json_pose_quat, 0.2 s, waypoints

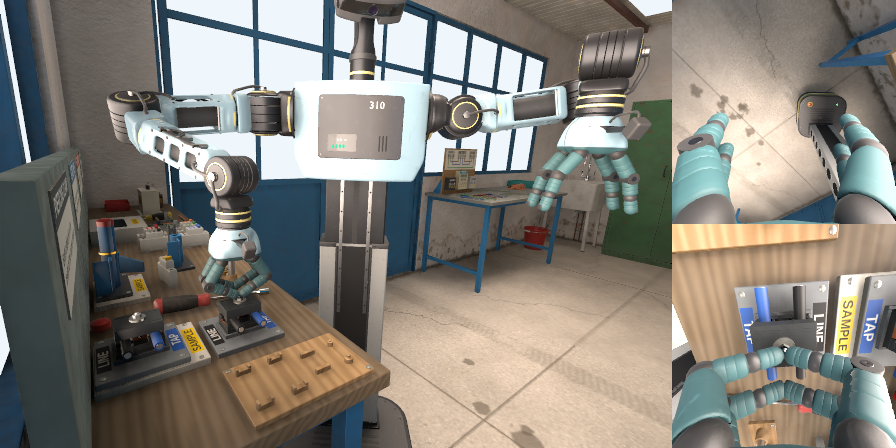R 373 -214 57, 0 0 -100, 58 -81 0, 0, tips 19 -8 109, 19 8 109, -19 5 108, -19 -5 108. L 364 361 253, 0 0 -100, 0 -100 0, 112, tips 19 66 131, 19 -66 131, -19 -66 131, -19 66 131. Base. Camera 922 -12 327, -97 -4 -22, -5 100 3
{"right": {"position": [0.373, -0.214, 0.057], "rotation": [0.000, 0.952, 0.307, 0.003], "gripper": 0.000, "thumb": [0.019, -0.008, 0.109], "index": [0.019, 0.008, 0.109], "middle": [-0.019, 0.005, 0.108], "ring": [-0.019, -0.005, 0.108]}, "left": {"position": [0.364, 0.361, 0.253], "rotation": [0.001, 1.000, 0.000, -0.001], "gripper": 0.112, "thumb": [0.019, 0.066, 0.131], "index": [0.019, -0.066, 0.131], "middle": [-0.019, -0.066, 0.131], "ring": [-0.019, 0.066, 0.131]}, "base": [0.000, 0.000, 0.000]}

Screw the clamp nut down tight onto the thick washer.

{"right": {"position": [0.369, -0.205, 0.056], "rotation": [0.001, 0.999, 0.050, 0.002], "thumb": [0.019, 0.003, 0.100], "index": [0.019, -0.008, 0.095], "middle": [-0.019, -0.008, 0.096], "ring": [-0.019, 0.008, 0.096]}, "left": {"position": [0.365, 0.361, 0.253], "rotation": [0.000, 1.000, 0.001, -0.001]}}
